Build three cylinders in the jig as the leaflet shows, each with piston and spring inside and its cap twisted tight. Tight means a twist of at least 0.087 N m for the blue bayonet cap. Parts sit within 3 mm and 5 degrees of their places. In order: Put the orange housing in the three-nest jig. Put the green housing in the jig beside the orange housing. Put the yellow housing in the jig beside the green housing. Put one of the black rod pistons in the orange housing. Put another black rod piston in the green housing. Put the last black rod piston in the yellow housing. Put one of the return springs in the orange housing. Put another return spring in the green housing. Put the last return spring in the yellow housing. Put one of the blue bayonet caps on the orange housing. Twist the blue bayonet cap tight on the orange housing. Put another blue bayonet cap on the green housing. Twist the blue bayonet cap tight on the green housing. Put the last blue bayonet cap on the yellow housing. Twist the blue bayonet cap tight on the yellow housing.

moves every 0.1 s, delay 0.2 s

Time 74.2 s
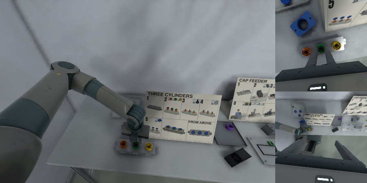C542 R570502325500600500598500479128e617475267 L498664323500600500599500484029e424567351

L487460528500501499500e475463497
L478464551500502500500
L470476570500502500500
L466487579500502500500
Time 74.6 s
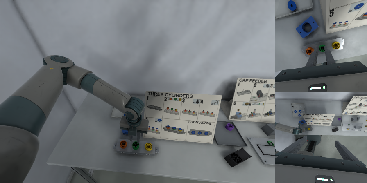C542 R570502325500600500598500479128e617475267 L496655328500600500599500483029e421560351

L464495582500502500500
L463498583501502500500e475497491
L464499584501503500500e482498493
L464499584e490501496
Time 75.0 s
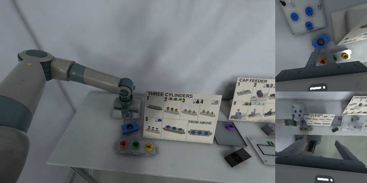C542 R570502325500600500598500479128e617475267 L485650354500600499598500481029e407553347

L464500583501503500500e499505500
L464499583e506506503
L464501583501502501500e516509506
L465505581502502501500e522516508
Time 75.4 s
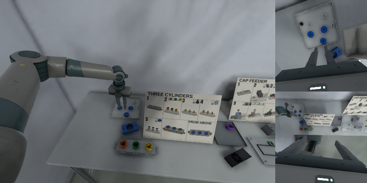C542 R570502325500600500598500479128e617475267 L473650382501600499597499478029e402553345

L470518570502502501500e528523509
L476530556e533530510
L486537535e531530508
L494534520
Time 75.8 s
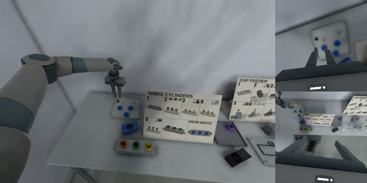C542 R570502325500600500598500479128e617475267 L461653408501600499597499476029e407557347

L500523508
hold
hold
hold
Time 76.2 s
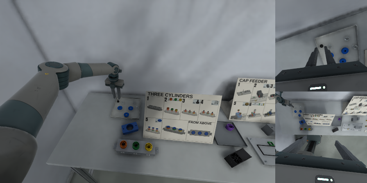C542 R570502325500600500598500479128e617475266 L459664415500600499597500475029e415566348

hold
hold
L501505499
L502510499
L502513499
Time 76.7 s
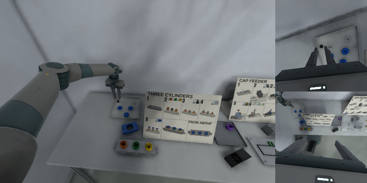C542 R570502325500600500598500479128e617475267 L459665416500600500597500475029e415567349

L501512499
L500509498
L500506498500500500484
hold
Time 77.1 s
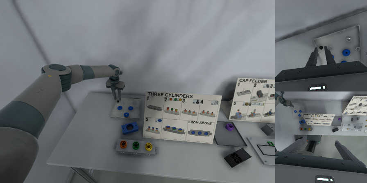C542 R570502325500600500598500479128e617475267 L459668416500600500597500475029e417569349

L500501499
hold
hold
hold
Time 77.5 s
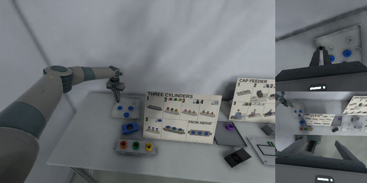C542 R570502325500600500598500479128e617475267 L459670416500600500597500475013e417570349

L500499498500500500486
hold
hold
hold
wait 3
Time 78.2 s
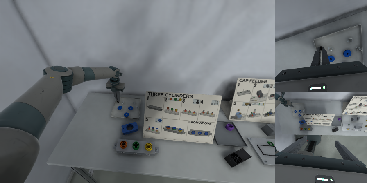C542 R570502325500600500598500479128e617475267 L459671416500600500597500475006e417570349

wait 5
L500498498
hold
hold
hold
L500482498
L502466495
L510450482502500499500e479467498
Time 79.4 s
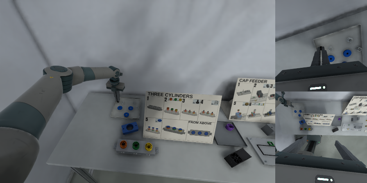C542 R570502325500600500598500479128e617475267 L459670415500600500597500475006e417570348

L519446465503501499500e474461496
L529456446504501499500e473464494
L537472432504500499500e478474493
L542488424504500498500e486486495
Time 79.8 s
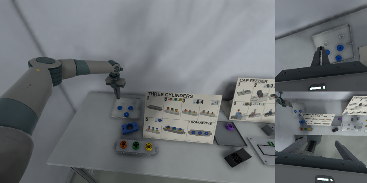C542 R570502325500600500598500479128e617475266 L463655409500600503597500475006e410560347

L545495421504500498500e495491498
L545499420504500498500e505496502
L545500419504500498500e514498505
L546499418504500498500e522500508
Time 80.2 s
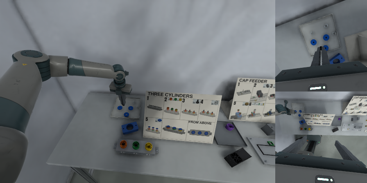C542 R570502325500600500598500479128e617475267 L477650386502600509597501475006e404553345

L545499418504500498500e531505511
L545499419504500498500e540508513
L544499420504500498500e549510513
L544500420504500498500e558513513
